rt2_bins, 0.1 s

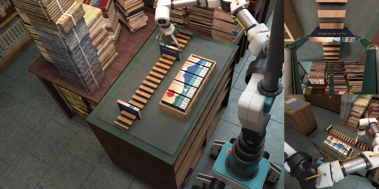R 654 -384 113, 0 -30 -95, 87 -48 15, 161, tips 0 -90 199, 76 45 199, -72 41 200. Base. Camera -18 717 1397, 40 -42 -81, -84 -52 -15

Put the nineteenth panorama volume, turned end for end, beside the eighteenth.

0 128 128 131 128 128 128 48 128 130 129 128 128 128 129 128 128 128 128 128
